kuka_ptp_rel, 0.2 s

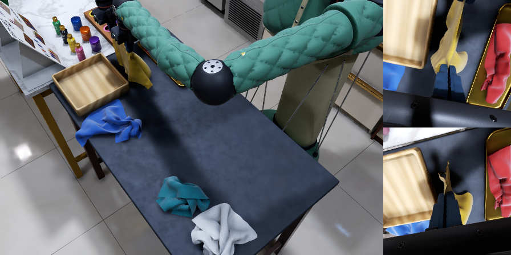R joints 73 72 -80 113 -91 81 123, 670 -427 166, -3 14 -99, -99 -13 1, 2. L joints 86 1 -97 91 85 -75 8, 656 -316 166, 1 -14 -99, -99 -13 0, 2. Torso joints 730. Base. Camera 992 712 1104, -30 -50 -81, -86 51 0

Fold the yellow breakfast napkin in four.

R: PTP_REL {A1 1.47, A2 0.00, A3 -1.74, A4 -0.71, A5 0.34, A6 -0.88, A7 -0.13}
R: GRIP(3.9)
L: PTP_REL {A1 0.37, A2 -0.57, A3 -0.42, A4 -1.35, A5 1.03, A6 0.25, A7 -1.56}
L: GRIP(3.2)
SET_torso({t1 -2.3})
SET_base({forward 0.0, left 0.0, turn_left -0.07})
